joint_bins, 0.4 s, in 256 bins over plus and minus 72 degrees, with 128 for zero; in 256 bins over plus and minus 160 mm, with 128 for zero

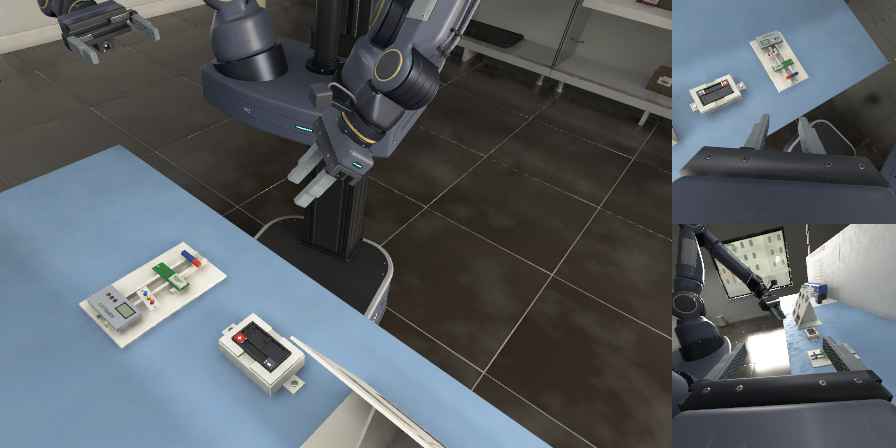R joints 50 25 -1 122 52 87 28, 325 -230 277, 29 95 -7, 95 -30 -11, 110. L joints 19 21 4 123 35 26 84, 423 184 187, 31 -51 -80, -75 -65 12, 41. Torso joints 531. Base. Camera 947 460 636, -70 -28 -66, -43 90 7

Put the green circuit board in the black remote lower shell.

128 128 128 128 128 128 128 255 90 153 118 125 134 80 167 96 128 128 128 128
